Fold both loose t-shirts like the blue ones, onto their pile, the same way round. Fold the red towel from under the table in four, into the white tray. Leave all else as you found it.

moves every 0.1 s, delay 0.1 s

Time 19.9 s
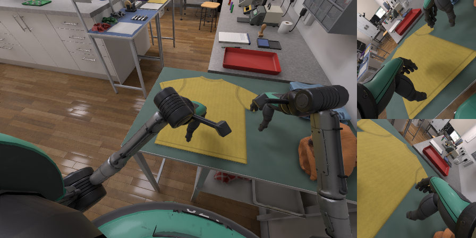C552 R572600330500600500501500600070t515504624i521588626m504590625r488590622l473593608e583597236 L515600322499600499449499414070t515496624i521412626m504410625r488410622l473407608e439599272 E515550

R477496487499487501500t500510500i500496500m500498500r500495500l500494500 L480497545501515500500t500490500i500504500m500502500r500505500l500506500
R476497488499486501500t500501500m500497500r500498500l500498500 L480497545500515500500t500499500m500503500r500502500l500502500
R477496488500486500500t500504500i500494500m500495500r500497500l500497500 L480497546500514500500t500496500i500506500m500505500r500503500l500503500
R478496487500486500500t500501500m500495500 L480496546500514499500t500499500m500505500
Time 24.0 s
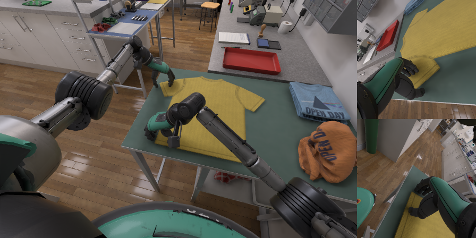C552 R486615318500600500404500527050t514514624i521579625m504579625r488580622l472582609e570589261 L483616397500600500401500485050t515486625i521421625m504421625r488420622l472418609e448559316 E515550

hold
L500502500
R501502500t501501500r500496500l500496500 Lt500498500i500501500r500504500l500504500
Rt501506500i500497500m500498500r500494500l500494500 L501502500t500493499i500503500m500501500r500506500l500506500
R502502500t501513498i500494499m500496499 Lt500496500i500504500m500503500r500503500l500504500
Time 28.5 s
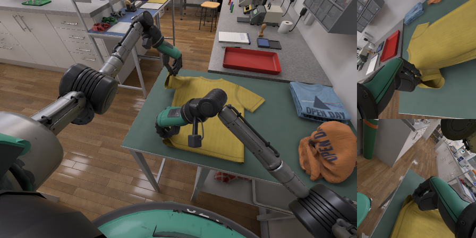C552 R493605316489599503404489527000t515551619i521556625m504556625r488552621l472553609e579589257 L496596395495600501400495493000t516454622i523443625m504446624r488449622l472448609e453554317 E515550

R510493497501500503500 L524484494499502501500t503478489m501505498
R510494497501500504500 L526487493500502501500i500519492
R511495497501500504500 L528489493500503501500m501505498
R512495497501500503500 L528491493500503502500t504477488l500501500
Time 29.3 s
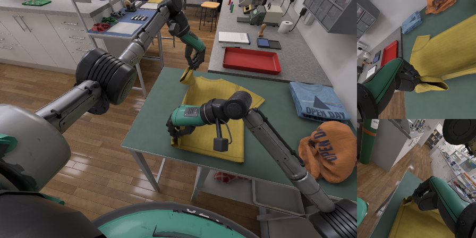C552 R502601314479598506406479527000t515551619i521556625m504556625r488552621l472553609e587590250 L518586389491600500400491500000t515454622i519443626m504447624r488450622l472449609e466547317 E515550

hold
hold
L500500500
hold
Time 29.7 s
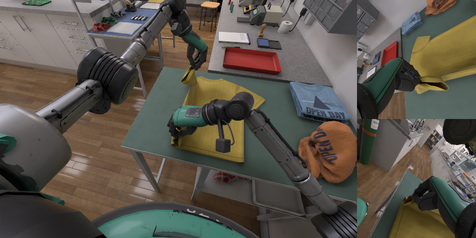C552 R503601314479598506406478527000t515551619i521556625m504556625r488552621l472553609e588590249 L519586389491600500400491501000t515454622i519443626m504447624r488450622l472449609e466547317 E515550

hold
hold
hold
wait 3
R505500498500500502500 L514497495500501501500
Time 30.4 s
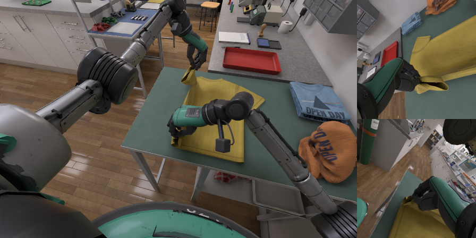C552 R503601314479598506406478527000t515551619i521556625m504556625r488552621l472553609e588590249 L519586389491600500400491501000t515454622i519443626m504447624r488450622l472449609e466547317 E515550

R510500497501500503500 L528495491500502501500
R513501497501500503500 L533497490501502501500
R513502496501500503500 L530503491501502502500
R511503497501500503500 L527507493500503502500
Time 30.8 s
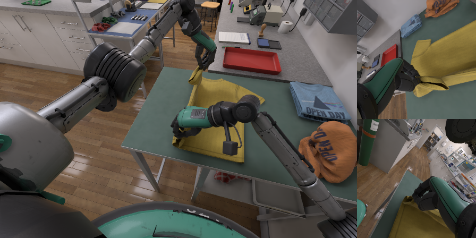C552 R506601313476597507407475527000t515551619i521556625m504556625r488552621l472553609e590590246 L528585386490599501401490503000t515454622i519443626m504447624r488450622l472449609e472544316 E515550

R509504498501500503500 L520507495e526468493
R506503498 L510504496e514484497
R503501499500500501500
hold
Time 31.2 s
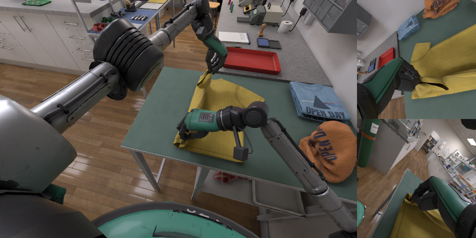C552 R510602312472596508408471526000t515551619i521556625m504556625r488552621l472553609e593590241 L537587384488599501401488505000t515454622i519443626m504447624r488450622l472449609e481534314 E515550

L499500500
hold
hold
hold
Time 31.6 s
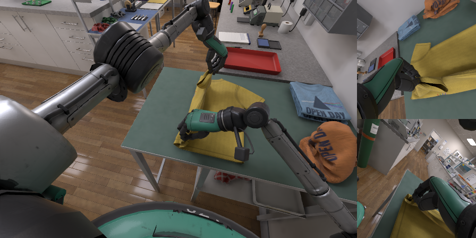C552 R510602312472596508408471526000t515551619i521556625m504556625r488552621l472553609e594590241 L537588384488599501401488505000t515454622i519443626m504447624r488450622l472449609e481535314 E515550

hold
R502503499500500501500 L504506500500496498500
R505506498500500502500 L509513498500493496500e481533503
R506507498501500503500 L510516496500492495500e480534502
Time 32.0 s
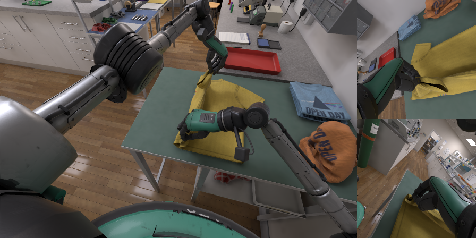C552 R511603312471595508408470526000t515551619i521556625m504556625r488552621l472553609e594591239 L538589384490600501400490501000t515454622i519443626m504447624r488450622l472449609e478542315 E515550

R506507499501500503500 L511515495500492494500
R506506499501500503500 L511514496500491494500
R506507498501500503500 L510515497500492495500
R505507498501500503500 L510515497500494496500
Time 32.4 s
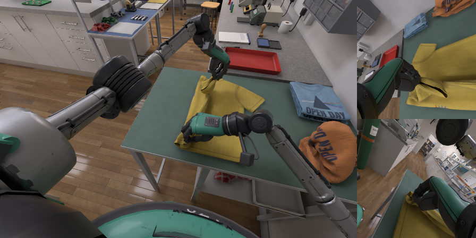C552 R513606311466594510410465526000t515551619i521556625m504556625r488552621l472553609e596591235 L543596382498600500401498489000t515454622i519443626m504447624r488450622l472449609e473553314 E515550

R504506498 L509515498500495497500
R503506499500500502500 L508515498500496498500
R503506499500499502500 L508514498501497498500
R503506499501500502500 L508514497501497498500i501520492
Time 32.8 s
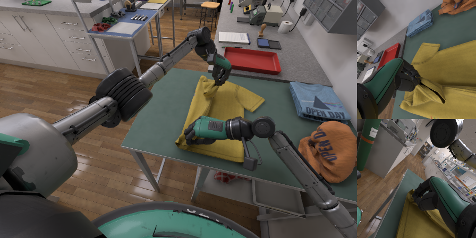C552 R515609311463593510411462526000t515551619i521556625m504556625r488552621l472553609e596591232 L547602381501600500402501482000t515454622i519443626m504447624r488450622l472449609e473556313 E515550

R503506499501500502500 L508515497501497498500
R503506499501500502500 L508515498501496499500m501506497r500501500
R503506499500500502500 L507514498500496499500
L505508499
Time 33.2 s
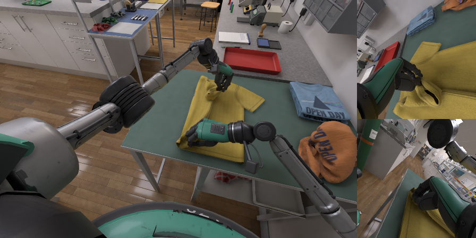C552 R516611311460591511412459525000t515551619i521556625m504556625r488552621l472553609e596592230 L550609380504600502403504477000t518453622i527445626m504447624r488450622l472449609e474560311 E515550

R500501500r500499500
hold
hold
hold
hold
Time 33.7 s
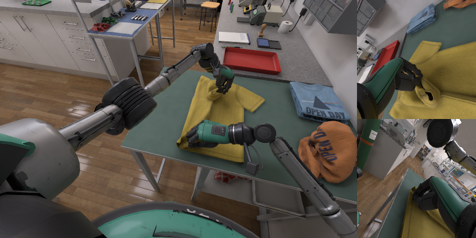C552 R516612310460591511413458525000t515551619i521556625m504556625r488551621l472553609e596592229 L552611380505600501403505476000t518453622i528445626m504447624r488451622l472449609e475560310 E515550

hold
R499497500 L493491501
R498494500 L485483503
R496493501 L482480504
R496494501 L483480505
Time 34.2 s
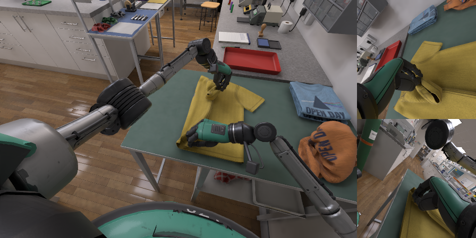C552 R516611311460591511413458525000t515551619i521556625m504556625r488551621l472553609e596592230 L548606381505600502403505476000t518453622i528445626m504447624r488451622l472449609e472561311 E515550

R497494500 L484479505
R497494500 L483480504
R496494501 L480485504
R495495501 L477491506
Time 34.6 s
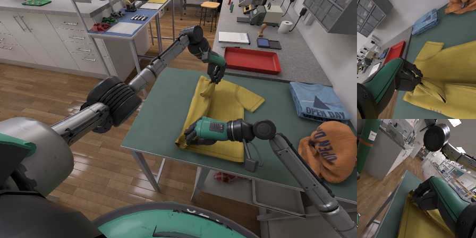C552 R514608311460591511413458525000t515551619i521556625m504556625r488551621l472553609e596592231 L540597383505600502403505476000t518453622i528445626m504447624r488451622l472449609e465561313 E515550

R494495502 L475493507
R493495502 L475493506
R494495501 L475493506
R495495501 L475493506
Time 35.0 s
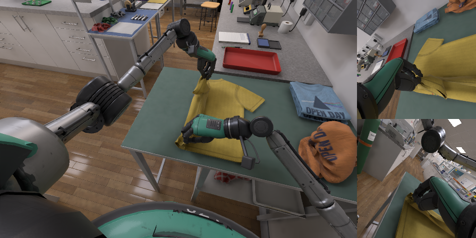C552 R512606312460591511413458525000t515551619i521556625m504556625r488551621l472553609e595592233 L529594386505600502403505476000t518453622i528445626m504447624r488451622l472449609e459561313 E515550

R494495501 L475492506
R493495501 L475494506e484496502
R492496502 L473499507
R490498503 L471504507
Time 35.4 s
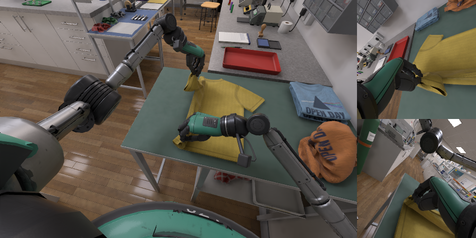C552 R509604312460591511413458525000t515551619i521556625m504556625r488551621l472553609e593592235 L518592389505600502403505476000t518453622i528445626m504447624r488451622l472449609e452561314 E515550

R489499503 L471508507
R489498502501500501500 L471508507
R489498502 L471508507
R489499502 L472508507
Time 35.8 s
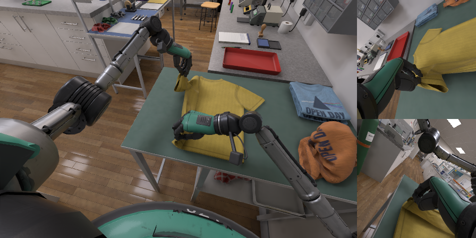C552 R504604313459590511413457525000t515551619i521556625m504556625r488551621l472553609e591593238 L505595392505600501403505476000t518453622i528445626m504447624r488451622l472449609e446562314 E515550

R491500502 L477511506
R494501502 L483516504
R495502501 L486518503
R495502501 L488516503
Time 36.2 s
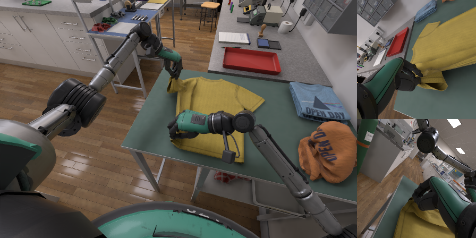C552 R501604314459590511413457524000t515551619i521556625m504556625r488551621l472553609e588594240 L496601394505600501403505476000t518453622i528445626m504447624r488451622l472449609e442562313 E515550

L493510502
L498503500
hold
hold
hold
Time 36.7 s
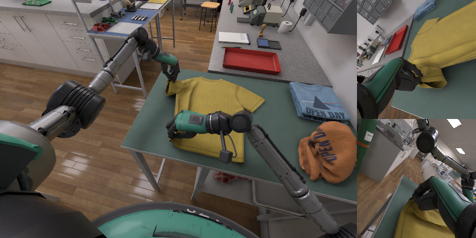C552 R500605315459590511413457524000t515551619i521556625m504556625r488551621l472553609e587594240 L493605395505600501403505476000t518453622i528445626m504447624r488451622l472449609e442563313 E515550

hold
R501500499 L508497498500501501500
R503500499 L517494496500502502500
R504499499 L522492495500502502500
R504499499 L521492495499502502500
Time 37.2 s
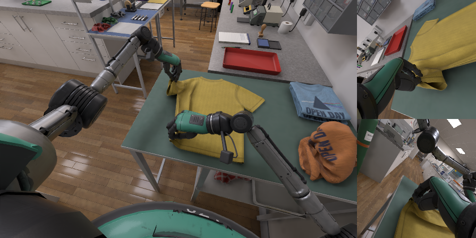C552 R500605315459590511413457524000t515551619i521556625m504556625r488551621l472553609e588594240 L497604394503600501403504477000t518453622i528445626m504447624r488451622l472449609e444563313 E515550

R504500499 L521493494499503502500
R504500499 L520494495500503502500
R505500498 L521496495500502502500
R506501498 L522498494499502503500
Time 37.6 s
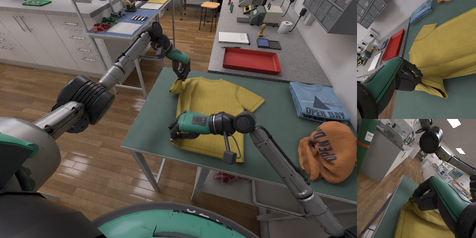C552 R502605314459590511413457524000t515551619i521556625m504556625r488551621l472553609e589594239 L506601392500600500402500481000t518453622i528445626m504447624r488451622l472449609e449561314 E515550

R506501498 L523499494500503502500
R506501499 L523500494500503502500
R506501499 L522500494500503502500
R507501498 L522499495500503502500
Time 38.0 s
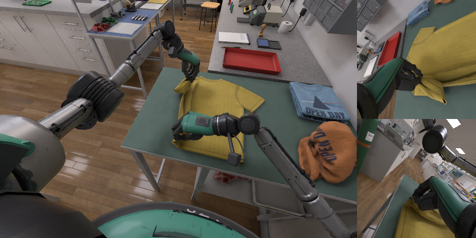C552 R505605313459590512413457524000t515551619i521556625m504556625r488551621l472553609e591593237 L517600389496600500401496485000t518453622i528445626m504447624r488451622l472449609e457558315 E515550

R507501498 L522499495500503502500
R506501498 L522499494500503502500
R506502498 L521502494i492517492
R506503498 L520503495
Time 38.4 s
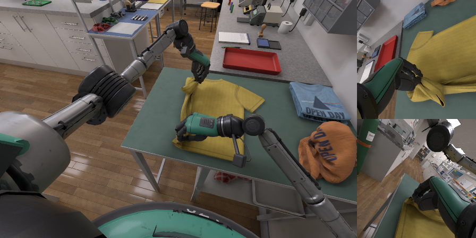C552 R507606313459590512413457524000t515551619i521556625m504556625r488551621l472553609e592593236 L525600387493600500401493489000t518453622i528445626m504447624r488451622l472449609e464555315 E515550

R506503499 L519504495
R506502499 L519504495i496519492
R506503498 L519504495500500499500i497520492
R506503498 L519503495
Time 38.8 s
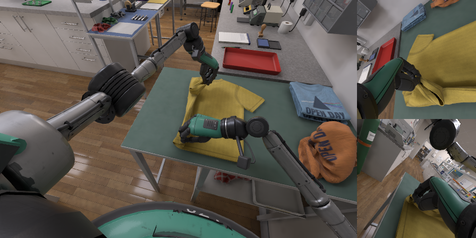C552 R510607312459590512413457524000t515551619i521556625m504556625r488551621l472553609e594592234 L534602385493600500401493490000t516453622i521443626m504447624r488451622l472449609e470554315 E515550

R506503498 L519503495
R506503498 L519504495501500499500i499521491
R505504499 L518506495501499498500e511494499
R504505499e500502497 L518508495500499498500e511492498
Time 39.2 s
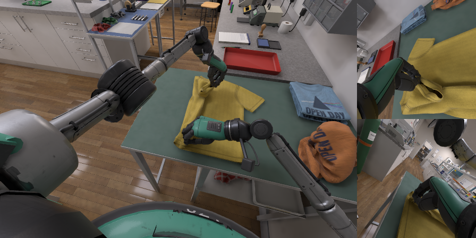C552 R513609311459590512413457524000t515551619i521556625m504556625r488551621l472553609e595592232 L542604383494600500401494490000t516453622i519442627m504447624r488451622l472449609e476551313 E515550

R504506499e500502496 L517508496500498498500e513493497
R504506498e501502497 L517510495500498497500e516494495
R505505499e501499497 L517508496501499497500
R504506499 L515508495501499498500
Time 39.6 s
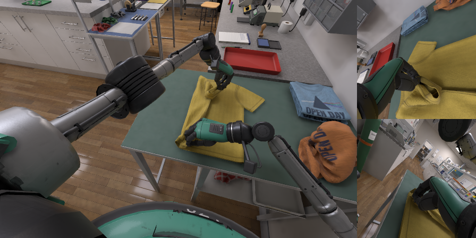C552 R515611311459590511413457524000t515551619i521556625m504556625r488551621l472553609e596592230 L551608380498600500401498487000t516453622i517442626m504448624r488451622l472449609e484547311 E515550

R503503499 L510504496
hold
hold
R499500500
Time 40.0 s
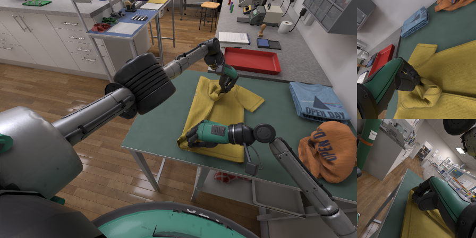C552 R516612311459590512413457524000t515551619i521556625m504556625r488551621l472553609e596592229 L555610379499600501401500486000t516453622i517442626m504448624r488451622l472449609e487546310 E515550

hold
hold
hold
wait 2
R498497500 L491492505500499500500
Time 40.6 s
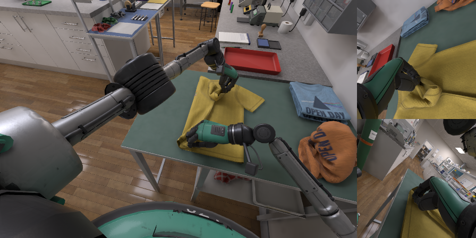C552 R516613311459590512413457524000t515551619i521556625m504556625r488551621l472553609e596592229 L555610379500600501401500486000t516453622i517442626m504448624r488451622l472449609e487546310 E515550

R496495501 L482484506e460517515
R495494502 L477482505499498500500e458513514
R494493501 L477483503e468507509
R495493500 L479481505500499499500e473503507
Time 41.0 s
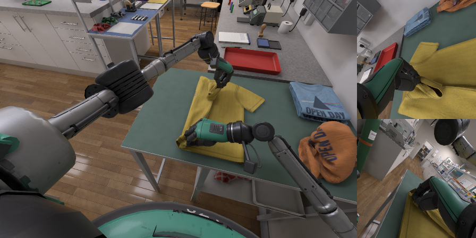C552 R514610311459590512413457524000t515551619i521556625m504556625r488551621l472553609e596592231 L546603382500600500401500484000t516453622i517442626m504448624r488451622l472449609e471551315 E515550

R496493501 L479481505500499500500
R494494501 L474486506500498500500
R491495502 L469489508
R490495502 L466490509499499500500
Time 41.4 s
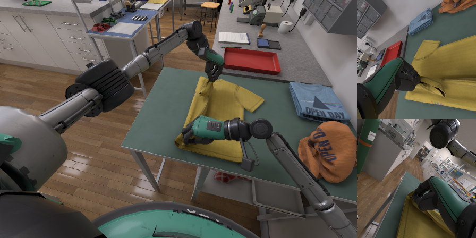C552 R512608312459590512413457525000t515551619i521556625m504556625r488551621l472553609e594592232 L536597384500600501402500482000t516453622i517442626m504448624r488451622l472449609e462552317 E515550

R491495502 L466490509499498500500
R491495502 L467491508
R491495502 L468491507500499500500
R490497502 L469497508
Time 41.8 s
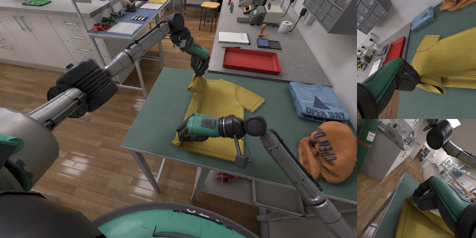C552 R508606313459590511413457524000t515551619i521556625m504556625r488551621l472553609e592593235 L522592388500600500402500480000t516453622i517442626m504448624r488451622l472449609e452553317 E515550

R489499502 L470505508
R489500503 L470508507
R489500503 L471507507
R489499502 L471507507
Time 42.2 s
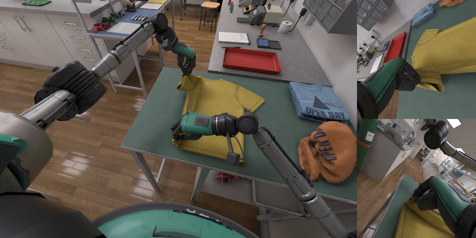C552 R503605314459590511413457524000t515551619i521556625m504556625r488551621l472553609e590594238 L508594391500600500402500479000t516453622i517442626m504448624r488451622l472449609e445554317 E515550

R489500502 L471509507
R489503503 L474515506
R489507502 L478521506
R489508502 L479525505
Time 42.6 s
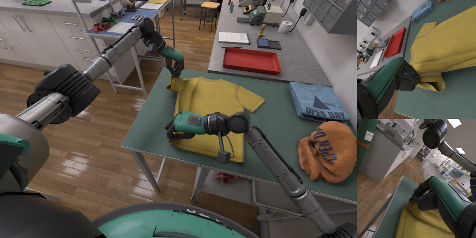C552 R498606315459590511413457524000t515551619i521556625m504556625r488551621l472553609e587594240 L497600394500600500402500479000t516453622i517442626m504448624r488451622l472449609e440555316 E515550

R490507502 L483523504
R496504501 L499510500500501501500
R502499499501500502500 L517496496500502502500
R506497498 L526489494500503503500
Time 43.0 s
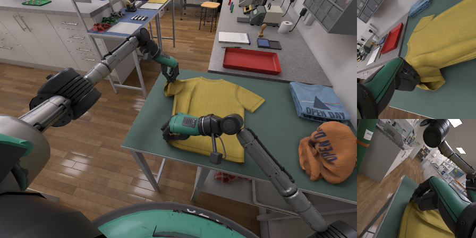C552 R495609316459590511413457524000t515551619i521556625m504556625r488551621l472553609e584595241 L493607395499600500402499480000t516453622i517442626m504448624r488451622l472449609e441557315 E515550

R507498498500500502500 L527489493500503503500
R506498499500500502500 L526489493500503503500
R505498499501500503500 L525490494499503502500
R505499498 L526494494500503501500
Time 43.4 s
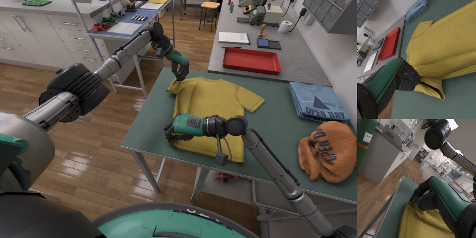C552 R498608315455588513415453524000t515551619i521556625m504556625r488551621l472553609e586595238 L506602392495600499401495485000t516453622i517442626m504448624r488451622l472449609e448554317 E515550

R507500498500500502500 L527498493500503501500
R508501498500500502500 L528500493500503501500
R508501498501500502500 L528500493500503501500
R508500498501500502500 L528501492500503501500e518493501
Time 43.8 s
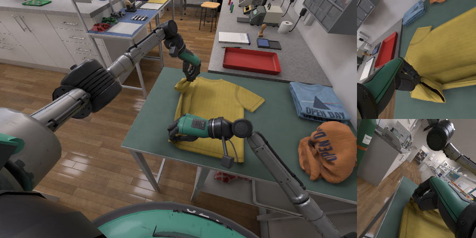C552 R501608314452587513416450523000t515551619i521556625m504556625r488551621l472553609e588595235 L518601389493600500401493490000t516453622i517442627m504448624r488451622l472449609e457552317 E515550

R507501497500500503500 L527501493500503500500e519491501
R508503497501500503500 L525503493500502499500
R509503498501500503500 L525506492500502499500
R509504498501500503500 L525508492
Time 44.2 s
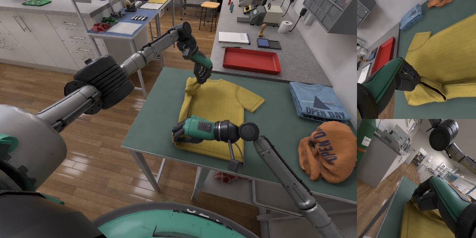C552 R504609313449585514419447523000t515551619i521556625m504556625r488551621l472553609e590595232 L529603386493600499400493494000t516453622i517442627m504448624r488451622l472449609e465550317 E515550

R509505498501500503500 L525508493501501499500
R509508497501500503500 L526513492
R508509497500500502500 L525518491
R505506499500500501500 L516512495
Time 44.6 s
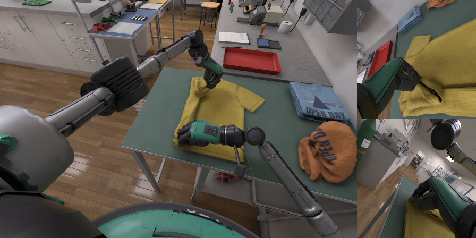C552 R508611312445582515421443522000t515551619i521556625m504556625r488551621l472553609e590595229 L539608383494600500400494495000t516453622i517442627m504448624r488451622l472449609e472550315 E515550

hold
R500500500 L500500500
hold
hold
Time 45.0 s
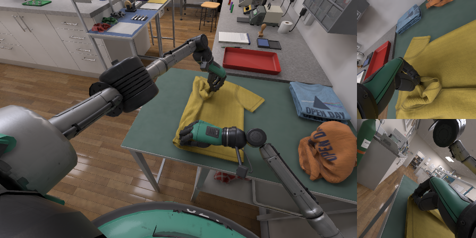C552 R509612312445582515421443522000t515551619i521556625m504556625r488551621l472553609e590595228 L542610382494600500400494494000t516453622i517442627m504448624r488451622l472449609e478549313 E515550

hold
hold
hold
hold
R503499499499500498500t503513494i499486495r500501500l500501500 L503500499500498499500t502480490i503520492r500499500
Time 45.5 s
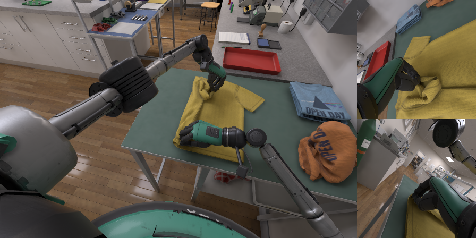C552 R509612312445582515421443522000t515551619i521556625m504556625r488551621l472553609e590595228 L542610382494600500400494494000t516453622i517442627m504448624r488451622l472449609e477549313 E515550

R507498498499500496500t502503499i500493497m500497498r500504500l500504500 L507501498500496498500t501491496i503515495m500501500r500497500l500497500
R507497498498500493500t500485504i500504500m500506500r500508500l500510500 L508502498500496497500t499509501i502500498m500492501r500490500l500492500
R506497499497500490500t500484505i501503500m500504501l500507500 L507501498500496497500t497510502i501501498m500495501r500493500l500494500
R505497499497500488500t501479505i500508501m500509502r500509500l500508500 L506501498500496498500t497517503i501495499m500489502r500490500l500492500
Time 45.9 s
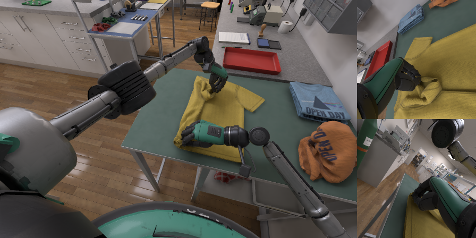C552 R511612312450585514418448523000t514549620i521556625m504556624r488555621l472558609e593594228 L544611381497600500401497490000t518454622i520442627m504447624r488447622l472446609e476551313 E515550

R504497499496500487500t500491503i500504501m500503501r500505500l501503500 L505501497500497498500t498511502i501497500m500496501r500496500
R504497499496500486500t500491501i500508501m500507500r500508500l501508500 L506500497500498498500t499510501i500493500m500493500r500492500l500492500
R505498499496500485500t500491500i500509500m500508500r500509500l500510500 L506500497500498499500t500510500i500490500m500491500r500491500l500490500
R508499498496500487500l500508500 L508500496500498500500m500491500r500491500l500490500
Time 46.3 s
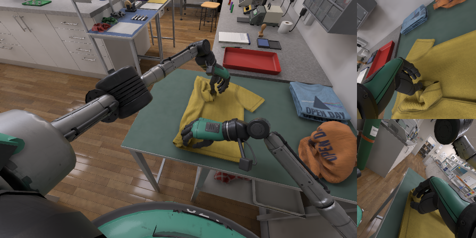C552 R514611311470595508408469526021t515529625i521565626m504565626r488566621l473568609e596590236 L548611380500600500401500485020t515471625i521437625m504436625r488436622l472435609e474554313 E515550

R511500497497500488500 L510500495500498500500r500494500l500493500e502498500
R512500497497500489500 L511499495r500497500
R512500497497500489500 L510499495500499500500
R512500497497500489500 L510500495500498500500
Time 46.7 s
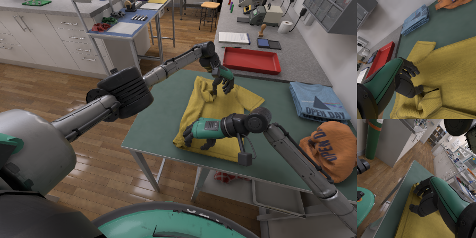C552 R519612310486599504405485527033t515522625i521571626m504571626r488571621l473573609e598588240 L551611378500600500401500483034t515478624i521429625m504429626r488429622l472427609e475554313 E515550

R511499498497500490500 L510499495500498500500
R509495498498502494500 L507494496500497500500
R508490498499504498500 L504489496500495500500
R507488498500504500500 L503488496500494500500
